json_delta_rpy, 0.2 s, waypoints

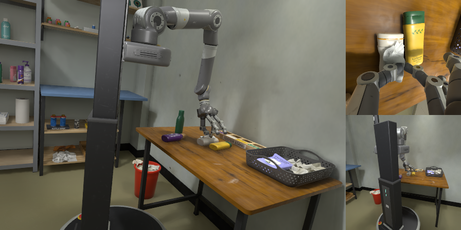R 493 139 821, 16 -42 -89, 33 -83 45, 0, tips 0 -13 175, 30 95 176, 0 9 178, -30 95 176. Base. Camera -46 -1096 1162, 23 95 -19, 97 -21 13

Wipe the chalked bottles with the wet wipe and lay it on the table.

{"arm": {"position": {"x": 21.4, "y": 8.4, "z": -1.1}, "rotation": {"roll": 0.1, "pitch": -0.1, "yaw": 0.0}, "thumb": {"thumb_x": 0.0, "thumb_y": 18.0, "thumb_z": -8.5}, "index": {"index_x": 0.0, "index_y": 0.5, "index_z": -0.4}, "middle": {"middle_x": 0.0, "middle_y": -29.2, "middle_z": -15.9}, "ring": {"ring_x": 0.0, "ring_y": 0.5, "ring_z": -0.4}}}
